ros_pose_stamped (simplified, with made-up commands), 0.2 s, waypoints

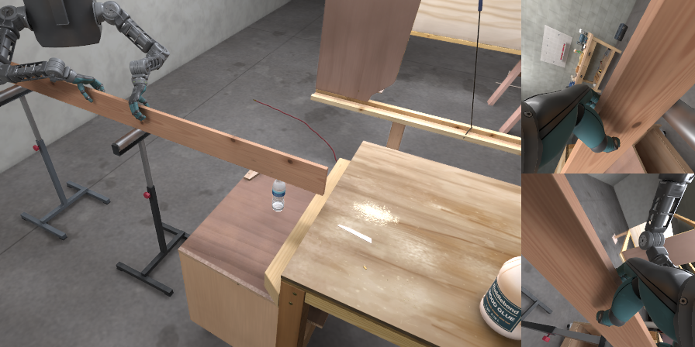R 458 125 1095, 33 37 -87, -74 67 0, 42, tips 15 18 124, 21 75 125, 4 75 125, -13 76 122. L 684 362 1095, 35 38 -86, -74 68 0, 42, tips 15 -18 124, 21 -75 125, 4 -75 125, -13 -76 121. Base. Camera 2392 486 2079, -75 19 -63, 24 97 2
right_pose: {position: {x: 0.4581, y: 0.1254, z: 1.0953}, orientation: {x: -0.393, y: 0.883, z: 0.104, w: 0.234}}
right_gripper: {position: 0.0424}
right_thumb: {thumb_x: 0.0151, thumb_y: 0.0181, thumb_z: 0.1243}
right_index: {index_x: 0.0212, index_y: 0.0754, index_z: 0.1255}
right_middle: {middle_x: 0.0043, middle_y: 0.0755, middle_z: 0.1251}
right_ring: {ring_x: -0.0125, ring_y: 0.0760, ring_z: 0.1215}
left_pose: {position: {x: 0.6844, y: 0.3622, z: 1.0946}, orientation: {x: -0.388, y: 0.883, z: 0.106, w: 0.244}}
left_gripper: {position: 0.0420}
left_thumb: {thumb_x: 0.0153, thumb_y: -0.0180, thumb_z: 0.1244}
left_index: {index_x: 0.0211, index_y: -0.0749, index_z: 0.1251}
left_middle: {middle_x: 0.0038, middle_y: -0.0749, middle_z: 0.1253}
left_ring: {ring_x: -0.0127, ring_y: -0.0759, ring_z: 0.1213}
base: {forward: 0.0000, left: 0.0000, turn_left: 0.000}

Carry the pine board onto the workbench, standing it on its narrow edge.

right_pose: {position: {x: 0.4575, y: 0.1251, z: 1.0955}, orientation: {x: -0.392, y: 0.883, z: 0.105, w: 0.236}}
right_gripper: {position: 0.0428}
right_thumb: {thumb_x: 0.0153, thumb_y: 0.0171, thumb_z: 0.1243}
right_index: {index_x: 0.0226, index_y: 0.0759, index_z: 0.1253}
right_middle: {middle_x: 0.0043, middle_y: 0.0752, middle_z: 0.1257}
right_ring: {ring_x: -0.0126, ring_y: 0.0761, ring_z: 0.1215}
left_pose: {position: {x: 0.6826, y: 0.3617, z: 1.0940}, orientation: {x: -0.387, y: 0.882, z: 0.108, w: 0.246}}
left_gripper: {position: 0.0428}
left_thumb: {thumb_x: 0.0153, thumb_y: -0.0181, thumb_z: 0.1244}
left_index: {index_x: 0.0214, index_y: -0.0758, index_z: 0.1251}
left_middle: {middle_x: 0.0038, middle_y: -0.0748, middle_z: 0.1253}
left_ring: {ring_x: -0.0127, ring_y: -0.0769, ring_z: 0.1213}
base: {forward: -0.0004, left: -0.0001, turn_left: -0.001}
